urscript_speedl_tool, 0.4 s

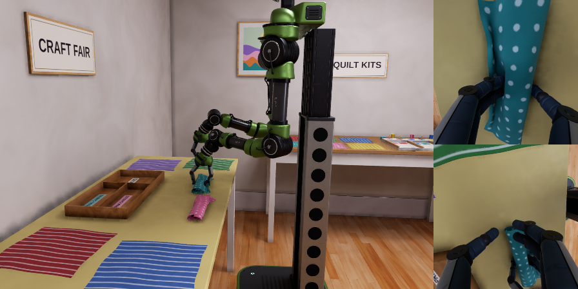R -80 424 1890, 0 100 0, 97 0 -24, 22, tips 0 -20 145, 12 20 147, -12 19 146. L -62 506 1713, 0 100 0, -100 0 9, 40, tips 0 49 145, 12 -8 147, -12 -8 148. Base. Camera 1326, 0 18 98, 100 -1 0

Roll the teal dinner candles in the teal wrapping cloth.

speedl(in_tool([0.000, 0.000, 0.000, 0.00, 0.00, 0.00]), a=5) # right
rq_move(210) # right
set_thumb([0.000, 0.000, 0.000]) # right
set_index([0.000, 0.000, 0.000]) # right
set_middle([0.000, 0.000, 0.000]) # right
speedl(in_tool([0.002, 0.009, -0.037, -0.09, 0.00, 0.03]), a=5) # left
rq_move(204) # left
set_thumb([0.000, 0.000, 0.000]) # left
set_index([0.000, 0.000, 0.000]) # left
set_middle([0.000, 0.000, 0.000]) # left
set_base([0.000, 0.000, 0.000])
